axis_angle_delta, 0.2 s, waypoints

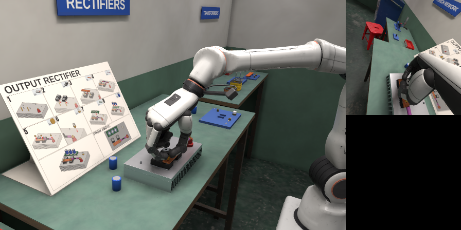R 487 324 74, 0 -1 -100, 53 85 0, 0, tips 24 53 154, 26 79 156, 9 62 103, -14 57 92, -30 56 83. Base. Camera 155 950 476, 43 -83 -36, -88 -48 6

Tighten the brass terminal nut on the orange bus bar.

position: 0.0 -0.1 0.0; rotation: 0.02 -0.04 -1.00 11.0; thumb: 0.1 0.6 -0.3; index: 0.1 -0.6 -0.3; middle: 0.0 0.0 -0.5; ring: 0.0 0.0 -0.4; little: 0.1 0.1 -0.4
base: 0.0 0.0 0.0
